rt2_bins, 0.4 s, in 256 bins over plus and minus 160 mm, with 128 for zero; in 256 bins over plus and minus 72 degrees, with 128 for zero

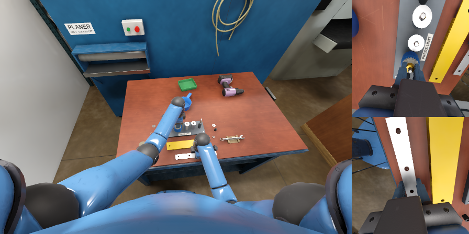R 382 -134 15, 0 0 -100, 99 10 0, 32. L 572 -15 80, 0 0 -100, -99 -11 0, 21. Base. Head 0 55. Camera 102 0 845, 57 0 -82, 0 -100 0

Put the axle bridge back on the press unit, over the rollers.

0 128 128 131 128 128 128 252 128 128 131 128 128 128 169 128 128 128 128 128
